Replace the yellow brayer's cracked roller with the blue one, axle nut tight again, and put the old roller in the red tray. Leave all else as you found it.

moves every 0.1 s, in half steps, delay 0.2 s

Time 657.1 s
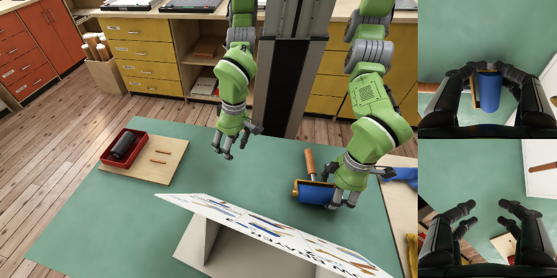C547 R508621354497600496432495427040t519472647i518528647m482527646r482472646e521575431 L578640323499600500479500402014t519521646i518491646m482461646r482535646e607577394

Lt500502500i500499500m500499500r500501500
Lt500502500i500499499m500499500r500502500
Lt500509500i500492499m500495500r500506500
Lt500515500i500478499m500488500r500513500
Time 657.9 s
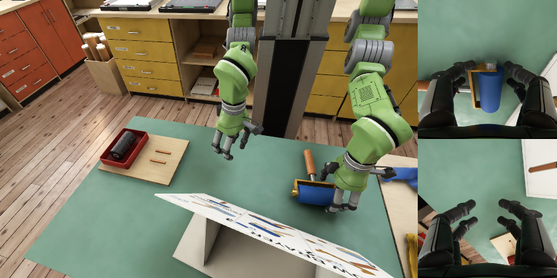C547 R508621354497600496432495427040t519472647i518528647m482527646r482472646e521575431 L578640323500600500479500402069t519543646i518457645m482443647r482553647e607577394

Lm500502500r500498500
Li500505502m500504500r500497500
Lm500504500r500495500
Lm500505500r500495500
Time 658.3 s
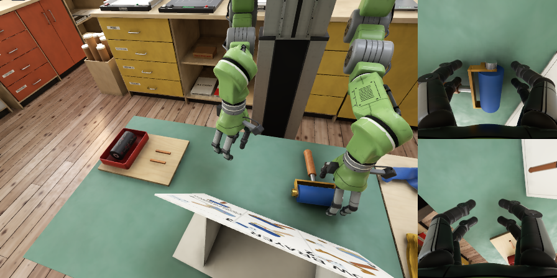C547 R508621354497600496432495427040t519472647i518528647m482527646r482472646e521575431 L578640323500600500479500402085t519550646i518448646m482441646r482556646e607577394

Lm500505500r500495500
Lm500505500
L500496502m500505500
L502488500500498498500
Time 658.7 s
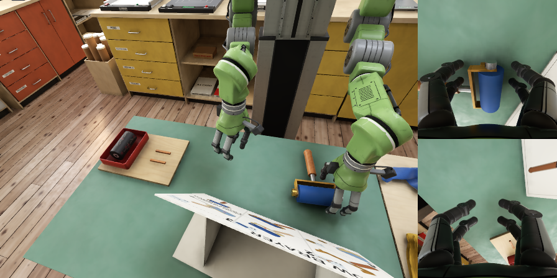C547 R508621354497600496432495427040t519472647i518528647m482527646r482472646e521575431 L578640323500600500479500402084t519550646i518450646m482446646r482551646e607577394

L504476499
L504462501498500500500
L505454505496500501500
L511442512492496502500
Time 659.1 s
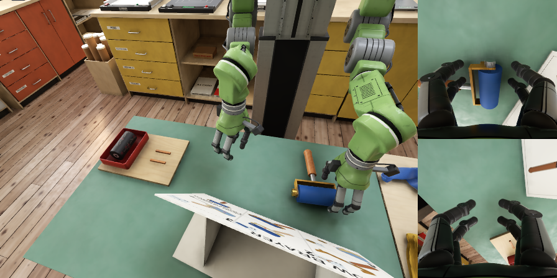C547 R508621354497600496432495427040t519472647i518528647m482527646r482472646e521575431 L578635322500600499480500402084t519550646i518450646m482450646r482550646e607575394

L517438521488494503500
L525432527482492502500
L527434531480490502500
L523446528482492502500
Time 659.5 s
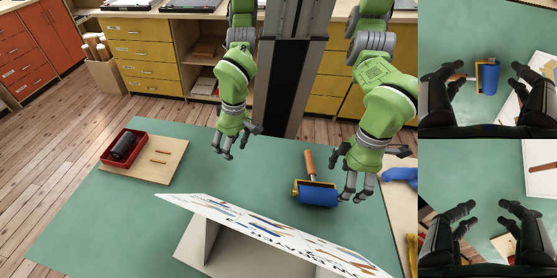C547 R508621354497600496432495427040t519472647i518528647m482527646r482472646e521575431 L582622325498599490484490402084t519550646i518450646m482450646r482550646e610573403

L517462519488494501500
L508482508
hold
L500500502
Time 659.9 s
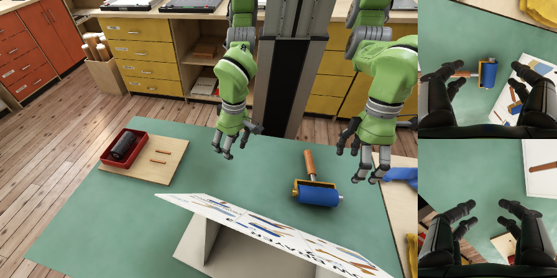C547 R508621354497600496432495427040t519472647i518528647m482527646r482472646e521575431 L585613329498598480489480403084t519550646i518450646m482450646r482550646e613575410

hold
hold
hold
hold
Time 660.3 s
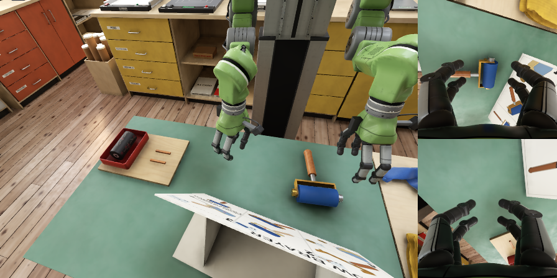C547 R508621354497600496432495427040t519472647i518528647m482527646r482472646e521575431 L585613329498598480489480403084t519550646i518450646m482450646r482550646e613575410

L502500500
L502502500
Le498538490
Le498538490
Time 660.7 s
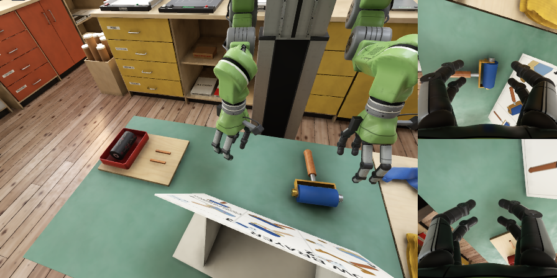C547 R508621354497600496432495427040t519472647i518528647m482527646r482472646e521575431 L585614329498598481489480403084t519550646i518450646m482450646r482550646e613575410

Le498530492
hold
Le499518496
hold
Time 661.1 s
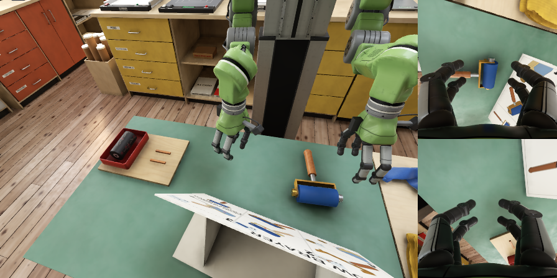C547 R508621354497600496432495427040t519472647i518528647m482527646r482472646e521575431 L585614329498598480489480403084t519550646i518450646m482450646r482550646e613578409

hold
hold
hold
hold
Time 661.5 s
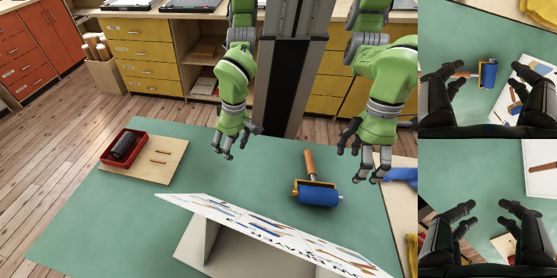C547 R508621354497600496432495427040t519472647i518528647m482527646r482472646e521575431 L585614329498598480489480403084t519550646i518450646m482450646r482550646e613578409

hold
hold
hold
hold
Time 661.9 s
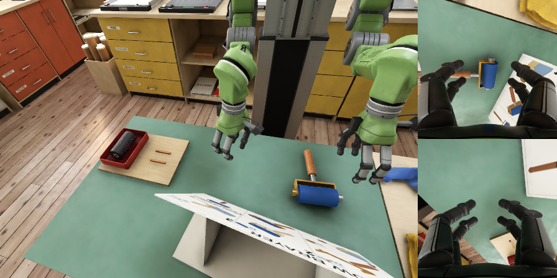C547 R508621354497600496432495427040t519472647i518528647m482527646r482472646e521575431 L585614329498598480489480403084t519550646i518450646m482450646r482550646e613578409

hold
hold
hold
hold
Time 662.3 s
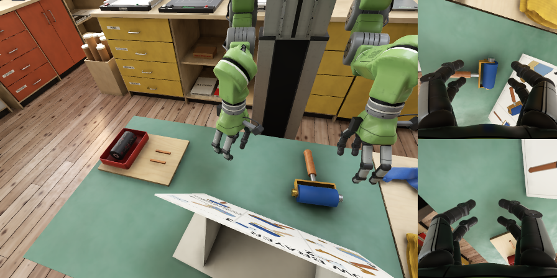C547 R508621354497600496432495427040t519472647i518528647m482527646r482472646e521575431 L585614329498598480489480403084t519550646i518450646m482450646r482550646e613578409

done
